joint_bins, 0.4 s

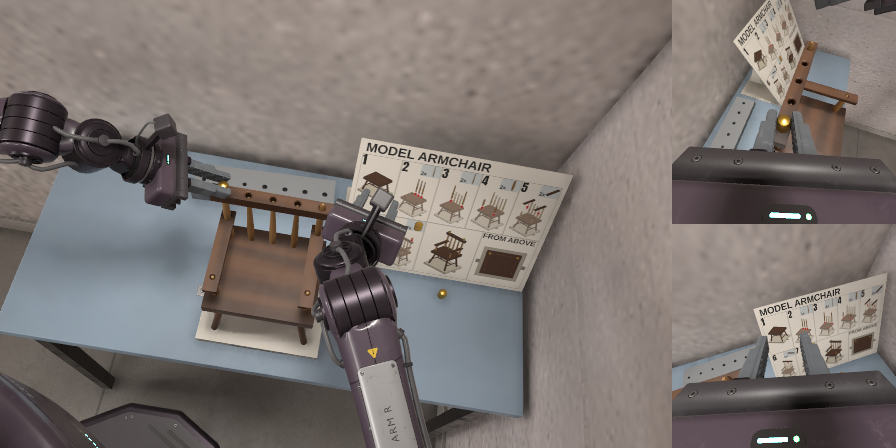R joints 98 48 -80 105 -57 -28 -58, 656 -123 391, 82 22 -52, 26 -96 0, 38. L joints 106 65 -89 124 -47 -2 -72, 530 95 363, 57 -57 -60, -71 -71 0, 17. Torso joints 666. Base. Camera 222 -270 1191, 40 20 -89, 61 -78 10

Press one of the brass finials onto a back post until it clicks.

128 128 128 128 128 128 128 87 129 128 129 128 127 129 129 0 128 128 128 128
